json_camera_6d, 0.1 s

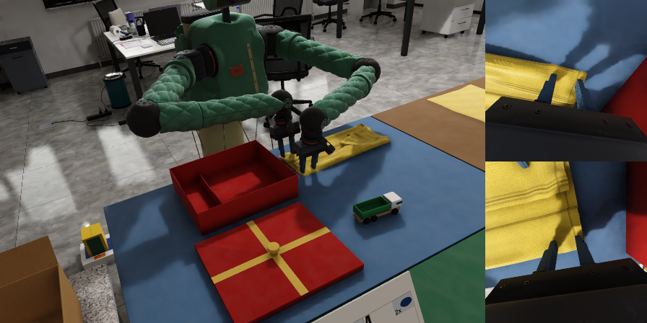R 178 -36 1421, 17 90 41, -90 31 -31, 34. L 240 21 1317, 4 76 65, -90 31 -31, 37. Camera 761, -10 -84 -53
{"right": {"position": [0.178, -0.036, 1.421], "rotation": [0.405, 0.314, -0.859, -0.899, 0.309, -0.311], "gripper": 0.034}, "left": {"position": [0.240, 0.021, 1.317], "rotation": [0.440, 0.569, -0.695, -0.897, 0.311, -0.314], "gripper": 0.037}}

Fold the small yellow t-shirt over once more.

{"right": {"position": [0.180, -0.036, 1.422], "rotation": [0.405, 0.315, -0.859, -0.899, 0.309, -0.310], "gripper": 0.030}, "left": {"position": [0.242, 0.023, 1.319], "rotation": [0.440, 0.568, -0.695, -0.897, 0.312, -0.312], "gripper": 0.029}}
